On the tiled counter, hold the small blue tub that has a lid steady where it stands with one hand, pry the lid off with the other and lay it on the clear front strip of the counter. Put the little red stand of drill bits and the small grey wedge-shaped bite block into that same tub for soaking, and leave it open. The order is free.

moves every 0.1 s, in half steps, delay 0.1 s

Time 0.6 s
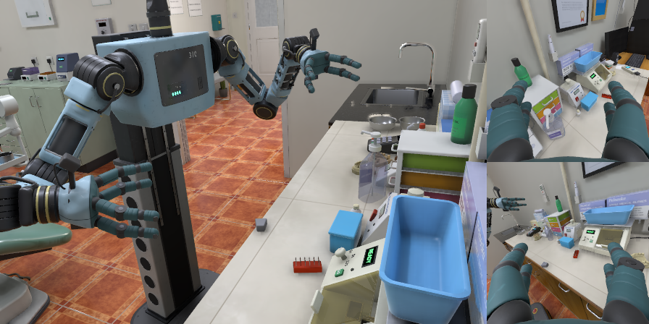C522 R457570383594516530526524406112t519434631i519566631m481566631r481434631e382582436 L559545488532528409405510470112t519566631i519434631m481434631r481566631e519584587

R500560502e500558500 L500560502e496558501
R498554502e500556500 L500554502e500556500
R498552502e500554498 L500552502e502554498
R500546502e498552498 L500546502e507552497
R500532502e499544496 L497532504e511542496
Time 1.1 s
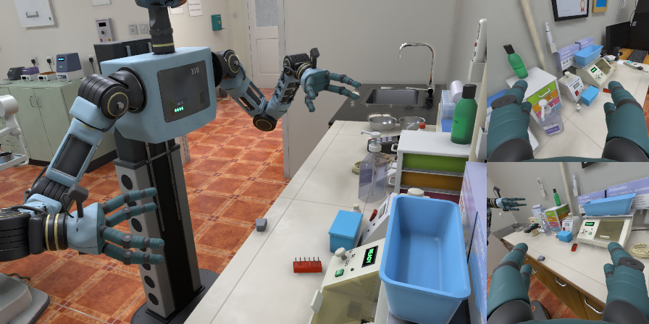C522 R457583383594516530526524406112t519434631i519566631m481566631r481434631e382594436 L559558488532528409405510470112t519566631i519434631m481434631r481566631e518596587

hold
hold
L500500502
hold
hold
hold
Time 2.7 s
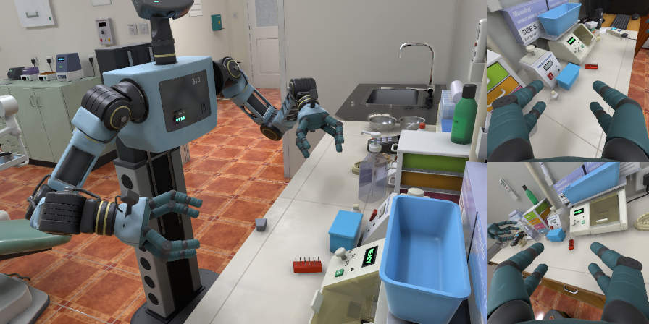C522 R474589390594531513496549413068t519458632i519541632m481541632r481459632e378600440 L548586466509553416400508495070t519543632i519457632m481457632r481543632e525601575

R569506534528530522500 L506588397531526510500t500496499i500506499m500506499r500494499
R569506536528530522500t500501500 L512578405527524507500t500504500i500495500m500495500r500505500
R569504536530530524500 L514560425521518506500
R571504534530530524500 L510542447516514503500i500491500m500491500r500509500
R571506534530528524500 L508526469
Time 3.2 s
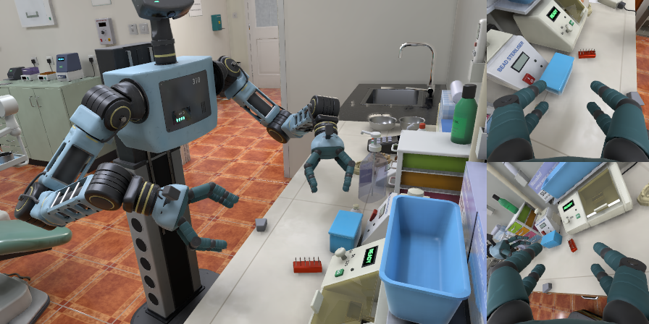C522 R488591396589545501470563429073t519456631i519545631m481545631r481455631e378595433 L549603447492569428401501512065t519541631i519460632m481460632r481540632e531596555

R571506534530528524500e550476430
R571506534530530524500e566482433
R569506532528532524500e579488440 L500500500500500500500
R570506530528532524500e592494446
R570506530530530524500e606502457
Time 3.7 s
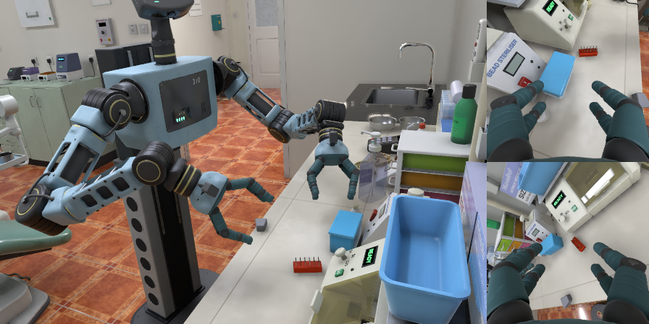C522 R503593402580559495446569451073t519456631i519545631m481545631r481455631e388591420 L550605444490571430401500515068t519542631i519458631m481458631r481542631e531594550

R570506530530530524500e618508470
R571506532530528526500
R571504532528528526500
R571504532528528524500
R571504532528530524500
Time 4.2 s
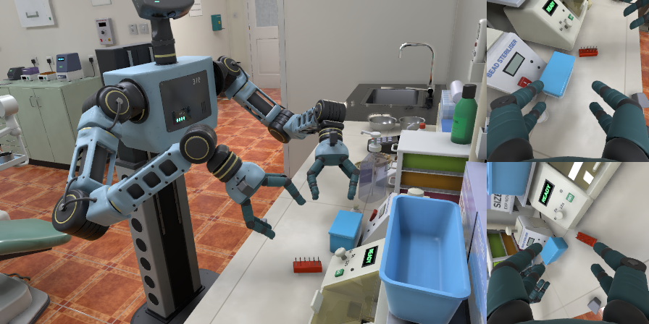C522 R517596407567574494427565479073t519456631i519545631m481545631r481455631e410592414 L550606444490571430401500515068t519542631i519457631m481457631r481543631e531594550

R571504534528530524500
R571504534528530524500
R571504534530528524500
R571506532530528524500
R569506532530528524500
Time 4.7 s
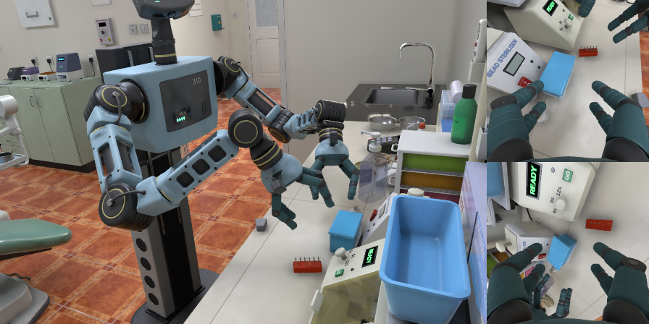C522 R531597413553585498415553508073t519456631i519545631m481545631r481455631e434590416 L550606444490571430401500515068t519542631i519457631m481457631r481543631e531594550

R570506530528530524500
R570506530528530524500
R566506529526528521500
R560506526525526519500
R547504521520520514500
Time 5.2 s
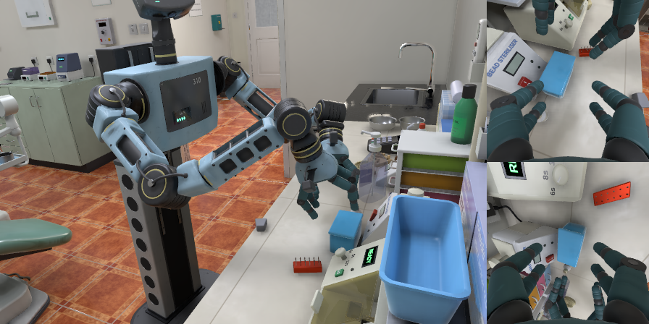C522 R546599419538592508412533535073t519456631i519545631m481545631r481455631e454582422 L550606444490571430401500515068t519542631i519457631m481457631r481543631e531594550

R532504514514514511500
R519502510507508505500
hold
hold
R500498502500502500500
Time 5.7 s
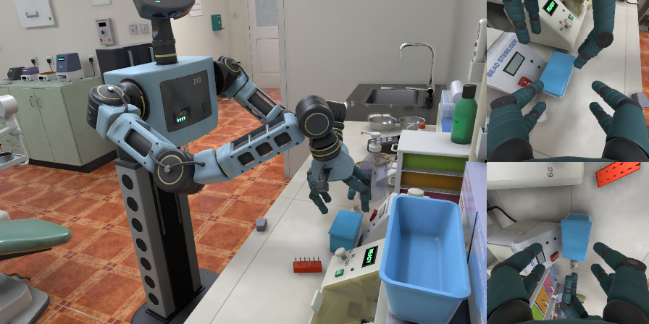C522 R551600422532594512414524544073t519456631i519545631m481545631r481455631e463577426 L550606444490571430401500515068t519542631i519457631m481457631r481543631e531594550

hold
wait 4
R496498501 L498498502
hold
R496498501
L498498502
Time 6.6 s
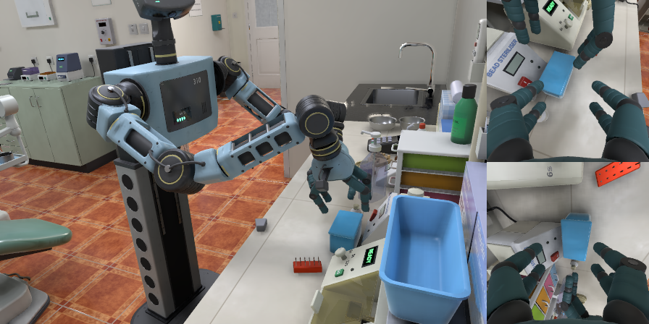C522 R551600422532594512414524545073t519456631i519545631m481545631r481455631e463577426 L550605444490571430401500515068t519542631i519457631m481457631r481543631e531594550

hold
L498498502
hold
R496506501e500508508
R494522499
R493538497
R493550495500500498500
R494552497
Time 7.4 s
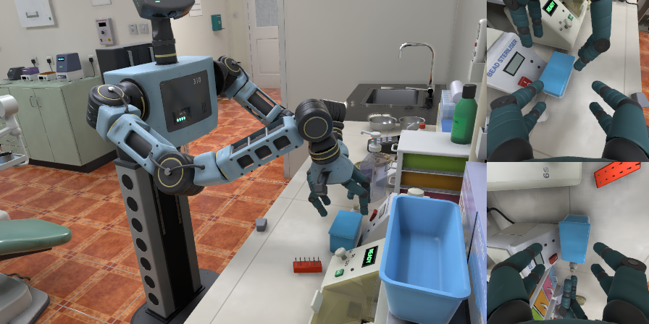C522 R551603422532594512414524545073t519456631i519545631m481545631r481455631e462579427 L550605444490571430401500515068t519542631i519457631m481457631r481543631e531594550

R494550499
R496546499
R498544502
R498540502
R498538502
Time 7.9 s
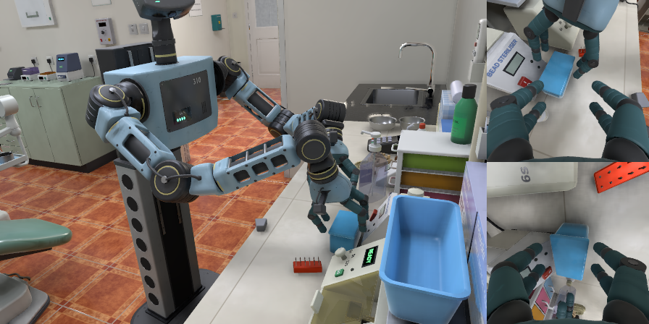C522 R550613421533594512414525545073t519456631i519545631m481545631r481455631e459583427 L550605444490571430401500515068t519542631i519457631m481457631r481543631e531594550

R498528502
R498518500
hold
hold
R498500502
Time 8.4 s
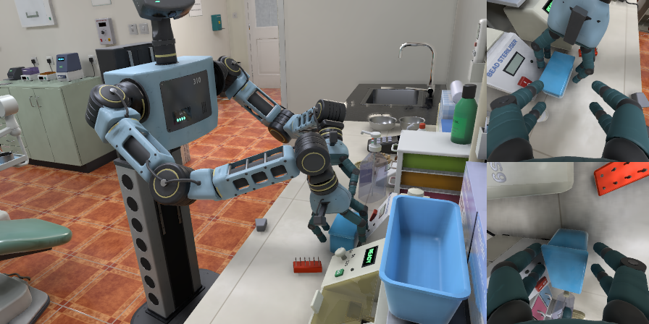C522 R550619421533594512414525545073t519456631i519545631m481545631r481455631e458585428 L550605444490571430401500515068t519542631i519457631m481457631r481543631e531594550

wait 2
R498500502500498502500t500512500i500488500m500488500r500512500
hold
Rt500512500i500488500m500488500r500512500
Rt500501500i500497500m500497500r500503500
Rt500510498i500480496m500482496r500520496
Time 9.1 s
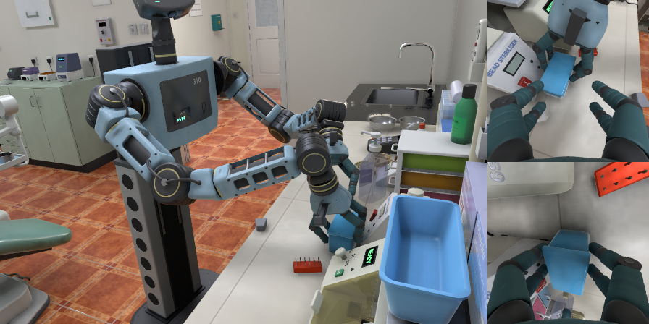C522 R550619421532594512413524544055t519466631i519537631m481535631r481463631e459584428 L550605444490571430401500515068t519542631i519457631m481457631r481543631e531594550

Rt500521494i500463489m500466489r500536489
R500498502t500527491i500456483m500459484r500544483
R498498502t500524492i500459484m500461485r500541484
R496498501500494500500t500521494i500462486m500464487r500536487
R492496500500486500500t500518496i500465489m500467489r500532490
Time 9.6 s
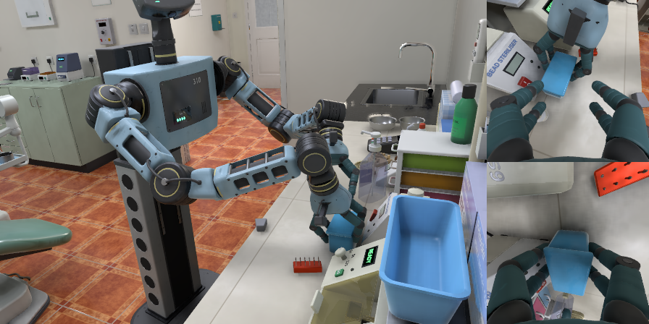C522 R550619421532594512413524544049t519469630i519534631m481533631r481468631e459584428 L550605444490571430401500515068t519542631i519457631m481457631r481543631e531594550

R484494497500476500500t500517496i500468490m500469490r500529491
R480494496500468498500t500515497i500469491m500471492r500528492
R477496494500462498500i500470492m500472492r500527493
R477500494500462500500t500514497m500473492r500526493
R480500496500468500500i500471492
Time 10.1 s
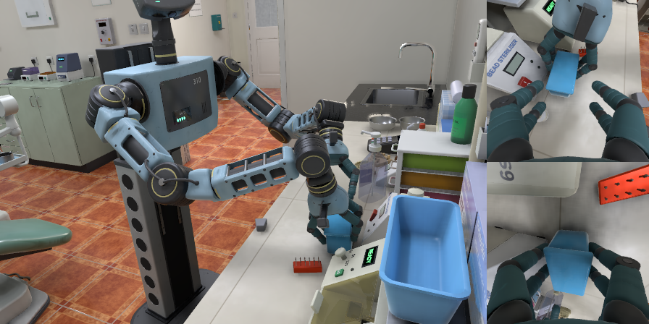C522 R548618420530594518408524529050t519469630i519534631m481533631r481467631e458584426 L550605444490571430401500515068t519542631i519457631m481457631r481543631e531594550

R484500497500476500500r500526493
R490500498500486500500
hold
hold
hold
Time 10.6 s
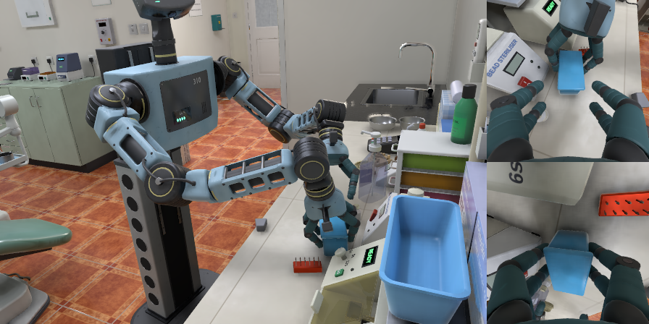C522 R545619420527594522404524514050t519469630i519534631m481533631r481467631e457583425 L550605444490571430401500515068t519542631i519457631m481457631r481543631e531594550

hold
Rt500507499i500485498m500486498r500514498 L496510491
Rt500501500i500501500m500501500r500501500 L494524480
Rt500498500i500502500m500502500r500498500 L490542468
Rt500496500i500504500m500504500r500496500 L488554459500498500500
Rt500489500i500509500m500509500r500490500 L488554459
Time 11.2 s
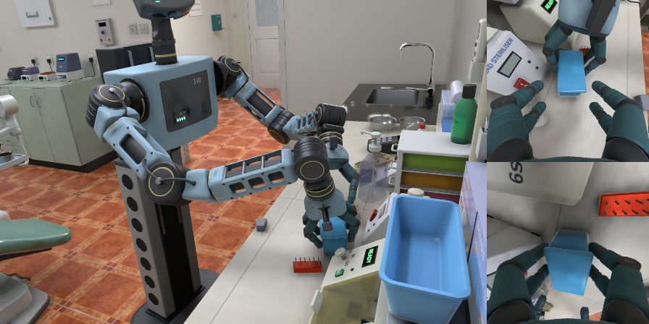C522 R545619420527594522404524514053t519467630i519537631m481535631r481466631e457583425 L549609441490571430401500515068t519542631i519457631m481457631r481543631e530595548

Rt500488501i500511500m500511500r500488500 L490548466
R498496502497500504500t500491501i500506500m500508500r500492500 L491540472
R498494500494500509500t500497501 L492536476e485506475
R500490500490500519500m500501500 L494532478
R502486498487502526500 L495528483
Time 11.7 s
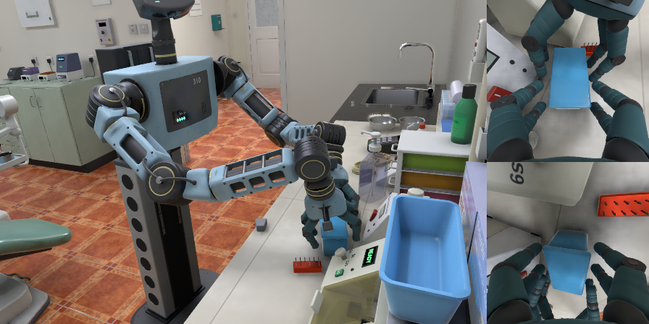C522 R545619419525595521403522514074t519455631i519545631m481545631r481455631e458582425 L548618434490571430401500514068t519542631i519457631m481457631r481543631e528596543

R502482498486502530500 L496520489
R503482496484502530500 L497512495
R502484498487502526500 L498504498
R500486500488502520500
hold
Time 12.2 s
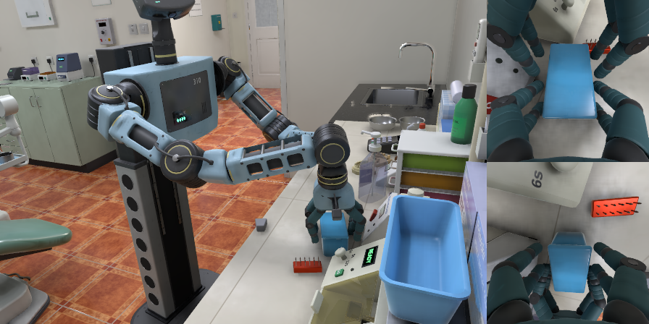C522 R545616418507599513401505513073t519456631i519545631m481545631r481455631e467572429 L547623431490571430401500514068t519542631i519457631m481457631r481543631e526597541

hold
hold
hold
R495498503t500505500i500494500m500494500r500506500 L495498503t500495500i500506500m500506500r500494500
R493498505t500511500i500488500m500488500r500512500 L495500507t500489500i500512500m500512500r500488500
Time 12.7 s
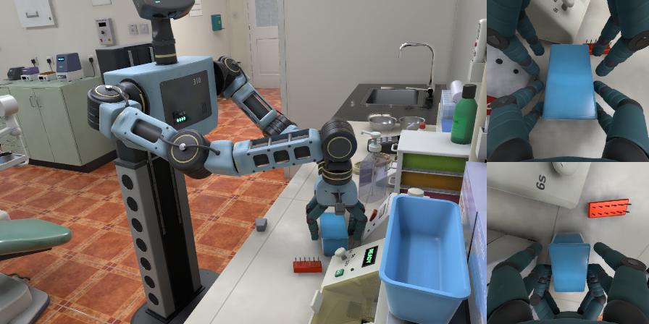C522 R545615418502600509401500514073t519456631i519545631m481545631r481455631e470569430 L547623431490571430401500514068t519542631i519458631m481458631r481542631e526596541

Rt500511500m500488500r500512500 L495500507t500489500i500512500m500512500r500488500
R493498505t500501500i500499500m500498500r500502500 Lt500497500i500506500m500506500r500494500
Rt500507498i500488498m500488498r500512498 Lt500489497i500519496m500518496r500482496
Rt500518496i500471493m500470493r500528493 Lt500478494i500535489m500534489r500466489
Rt500530491i500456483m500456483r500543483 Lt500471490i500544481m500543481r500456481
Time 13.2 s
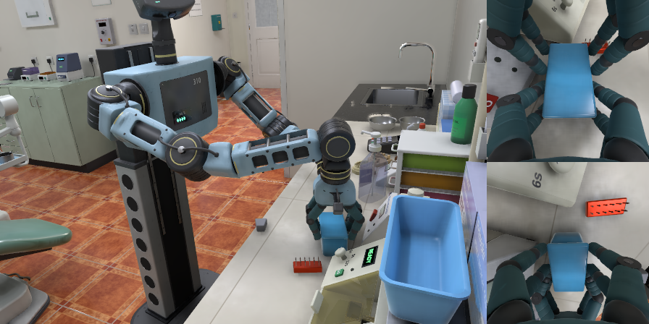C522 R545615419502600509401500514054t519465631i519535631m481536631r481465631e469570430 L547623432490571430401500514049t519532631i519467631m481468631r481533631e526597542

Rt500529491i500457482m500456482r500543482 Lt500474491i500542482m500541482r500459482
R498496502498500502500t500527492i500459484m500458484r500541484 Lt500476493i500539485m500538485r500462485
R498492502494500501500t500525493i500461485m500460485r500539485 Lt500478493i500537486m500536486r500464486
R498488502492500500500t500524493i500462486m500461486r500538486 L500500502t500479494i500535487m500535487r500466487
R498486502492500500500t500524494i500463487m500462487r500537487 Lt500480494i500534488m500534488r500467488
R498484502494500501500t500523494i500464487m500463487r500536487 L498504502t500480495m500533489r500467489
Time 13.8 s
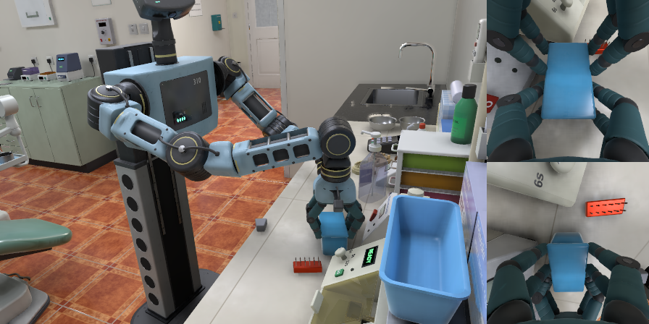C522 R545614419501600507401500514052t519466630i519534631m481534631r481467631e469570430 L547622432490570430401500514047t519531630i519468631m481468631r481532631e526597542

R498484502i500464488r500536488 Lt500481495i500533489r500468489
hold
R498490502498500500500i500465488m500464488r500535488 L499506504
hold
Rt500522494
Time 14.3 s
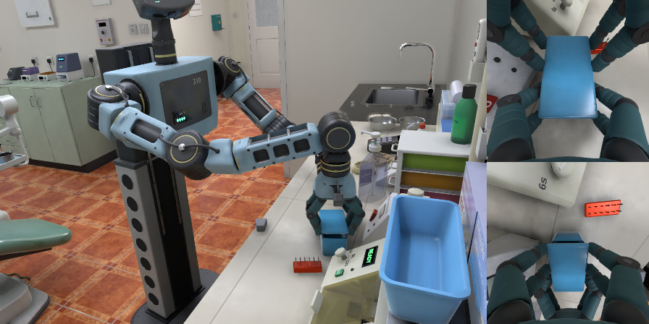C522 R545612419501600504401500514052t519466630i519534631m481534631r481467631e470569430 L547623432490570430401500514047t519531630i519468631m481468631r481532631e526597542

hold
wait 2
R496486491 L498500502t500485497i500525493m500525493r500475493
R492478476 L498498502t500495500i500509499m500509499r500491499
R488476455 Lt500501500i500499500m500499500r500501500
R479484441 Lt500503500i500497500m500497500r500503500
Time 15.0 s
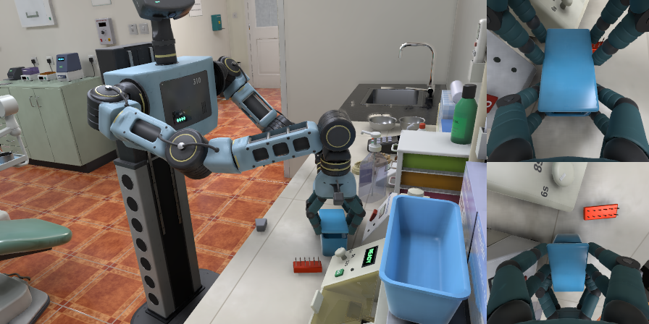C522 R544611417501600504401500514052t519466630i519534631m481534631r481467631e469568429 L547623432490571430401500514049t519532631i519467631m481467631r481533631e526597542

R456492443 L500498502t500505500i500495500m500495500r500505500
R427496455 Lt500510500i500490500m500490500r500511500
R397498476502500500500e405548425 Lr500509500
R375498494502500500500e380542414 L497494504i500494500m500494500r500506500
R360500506e364522411 L498484510t500502500i500498500
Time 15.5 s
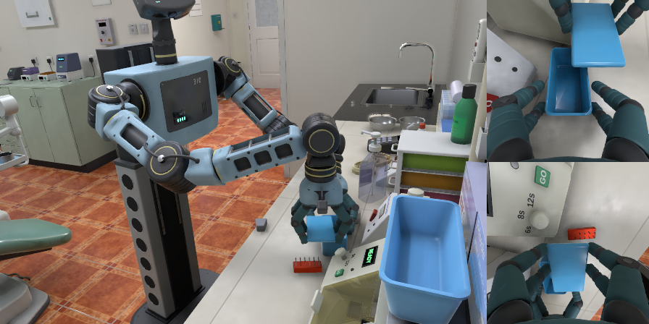C522 R533609407502600504401501514052t519466630i519534631m481534631r481467631e461571421 L547623432490571430401500514068t519542631i519458631m481458631r481542631e526597542

R359502512e361500418 L500470520
R369512514e370486434 L504450533
R388524513e389488454 L504438544
R418544511506500503500e419500476 L502432553
R449560509 L497432558
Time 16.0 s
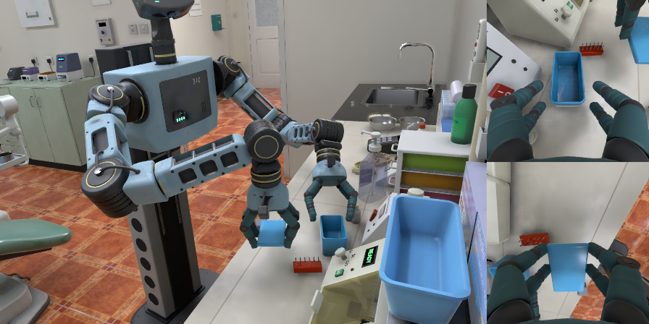C522 R507611409502600504401501514052t519466630i519534631m481534631r481467631e434573405 L547615437491571430401500514070t519543631i519457631m481457631r481543631e528596545

R475566505 L489434569
R489566504 L478438581e509504557
R495554503 L465442597e503510570
R498540502 L455448607e499512579
R500522502 L447450614e496508587
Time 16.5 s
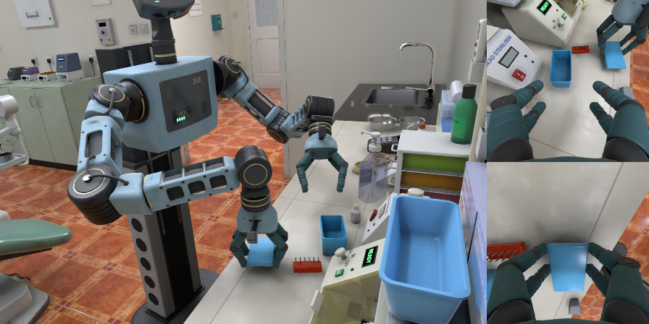C522 R503624409501600506401500514052t519466630i519534631m481534631r481467631e426576405 L544602452491570430401501513070t519543631i519457631m481457631r481543631e530597556

L445452616e493504588
L445452618e491498590
L443454615e489494590
L447458608e486490583
L451462598e486488575
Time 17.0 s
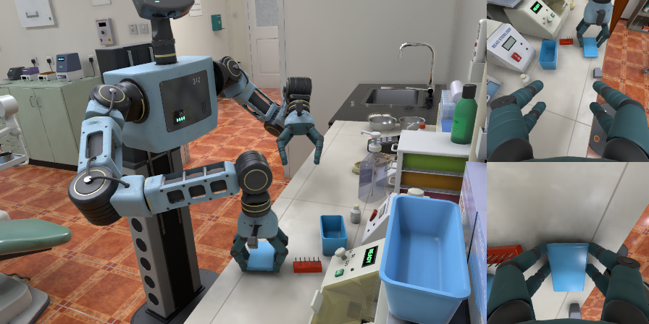C522 R503626409501600506401500514052t519466630i519534631m481534631r481467631e426577405 L533592476491570429401501513070t519543631i519457631m481457631r481543631e529598574

L461470578
L470478559
L481486535
hold
hold
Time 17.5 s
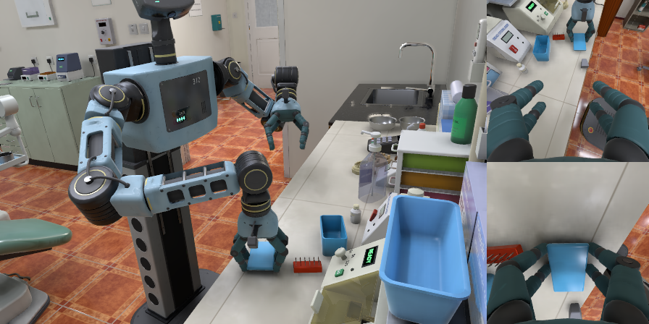C522 R503626409501600506401500514052t519466630i519534631m481534631r481467631e426577405 L527587489491570430401500514070t519543631i519457631m481457631r481543631e526596587

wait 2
Rt500511498i500482496m500481496r500518496
Rt500501500i500500499m500501500r500501500
Rt500498500i500502500m500502500r500498500
Rt500496500i500504500m500504500r500496500
Rt500492500i500507500m500507500r500491500
Rt500492500i500508500m500508500r500491500
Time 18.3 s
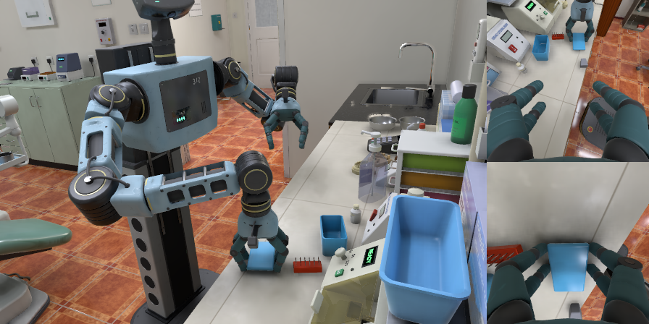C522 R503626409501600506401500514057t519464630i519537631m481537631r481464631e426577405 L527587489490571430401500514070t519543631i519457631m481457631r481543631e526596587

Rt500495501i500505500m500505500r500494500
Rm500502500r500498500
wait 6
R498490502
R498472502
R499450506
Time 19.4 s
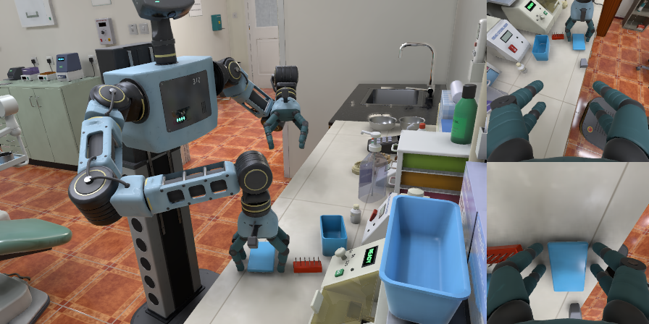C522 R503626409501600506401500514070t519457631i519543631m481543631r481457631e426577405 L527587489490571430401500514070t519543631i519457631m481457631r481543631e526596587

R499434514498500500500
R499430535492500500500
R500440565483498503500e529478497
R501452598473498505500e545468498
R503464623466496506500e567456503
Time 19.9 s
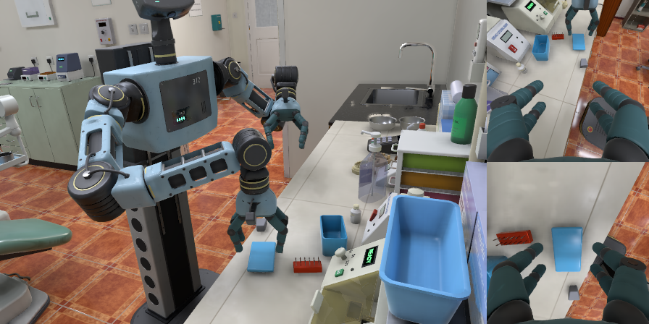C522 R503614414501600502401501514070t519457631i519543631m481543631r481457631e428574404 L527587489490571430401500514070t519543631i519457631m481457631r481543631e526596587

R503470631464496505500e582444508
R502476629466496506500e593436516
R499480610471498505500e590434521
R498486583479498504500e573444522
R498490555487498502500e552452518
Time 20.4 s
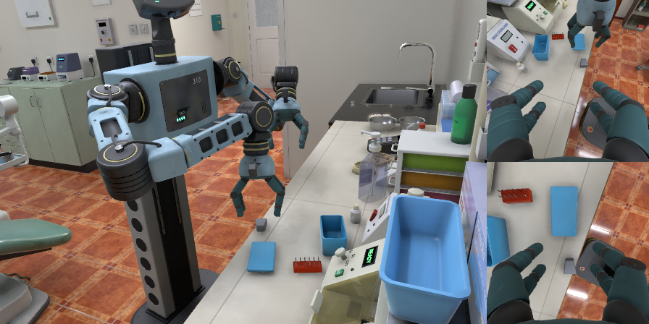C522 R504608438498598478401500511070t519457631i519543631m481543631r481457631e443563406 L527587489490571430401500514070t519543631i519457631m481457631r481543631e526596587

R498494532494498501500e529464510
Re515474505
hold
hold
hold
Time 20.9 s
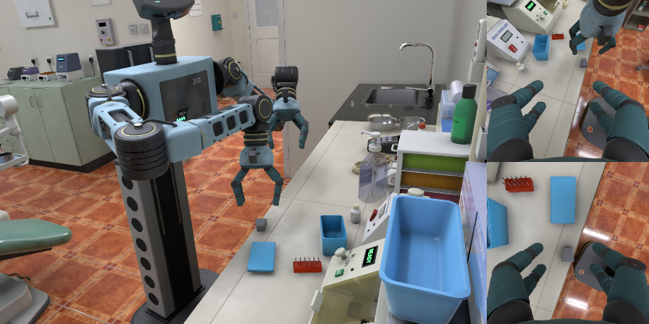C522 R504607445497596472401500510070t519457631i519543631m481543631r481457631e450556408 L527587489490571430401500514070t519543631i519457631m481457631r481543631e526596587

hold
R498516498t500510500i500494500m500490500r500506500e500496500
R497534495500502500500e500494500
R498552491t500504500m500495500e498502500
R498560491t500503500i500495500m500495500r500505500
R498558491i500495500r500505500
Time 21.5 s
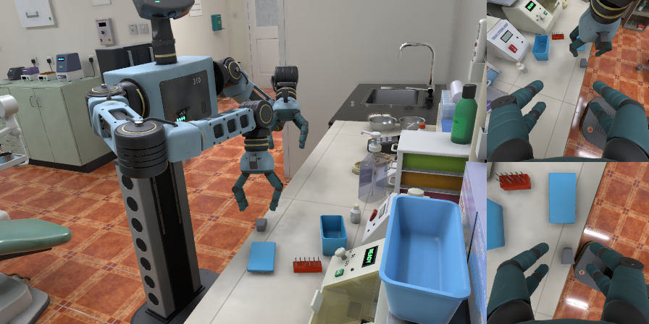C522 R504611444497596472401500511057t519465631i519538631m481536631r481462631e450555408 L527587489490571430401500514070t519543631i519457631m481457631r481543631e526596587

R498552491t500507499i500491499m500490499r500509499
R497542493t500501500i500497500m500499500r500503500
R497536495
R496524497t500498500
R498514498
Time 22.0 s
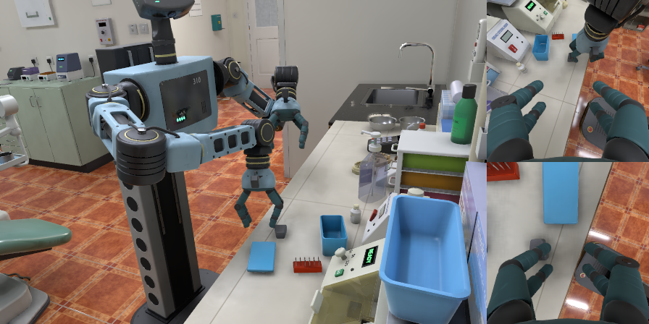C522 R504622443496596472401500511049t519468631i519532631m481531631r481468631e449559408 L527587489490571430401500514070t519543631i519457631m481457631r481543631e526596587

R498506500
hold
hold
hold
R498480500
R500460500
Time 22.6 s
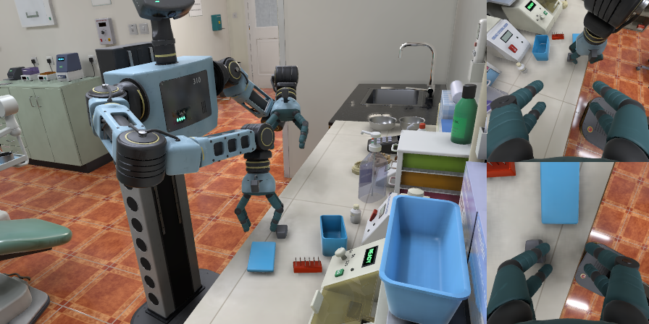C522 R504624442497596472401500511050t519467631i519533631m481533631r481467631e449560408 L527587489490571430401500514070t519543631i519457631m481457631r481543631e526596587

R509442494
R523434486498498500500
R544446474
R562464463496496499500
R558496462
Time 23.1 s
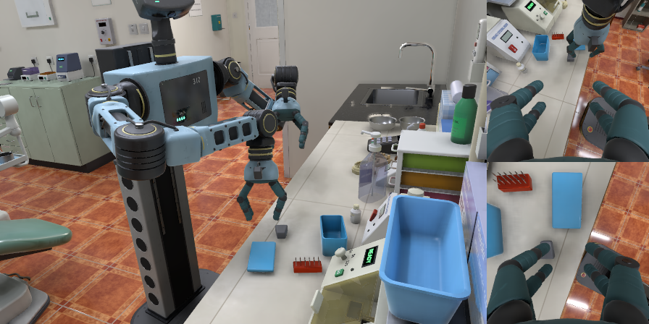C522 R507614440497596472401500511050t519467631i519533631m481533631r481467631e450555408 L527587489490571430401500514070t519543631i519457631m481457631r481543631e526596587

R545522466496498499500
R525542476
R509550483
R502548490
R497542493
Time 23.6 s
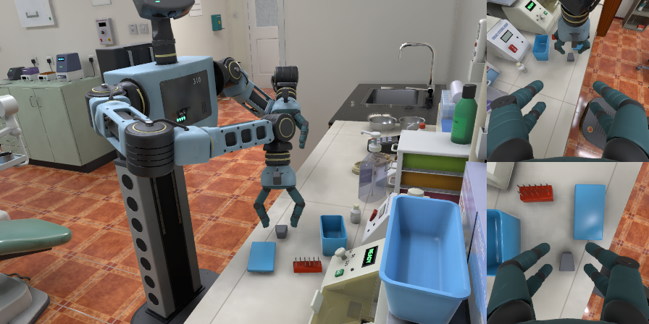C522 R516618434497595470400500510050t519467631i519533631m481533631r481467631e453556410 L527587489490571430401500514070t519543631i519457631m481457631r481543631e526596587

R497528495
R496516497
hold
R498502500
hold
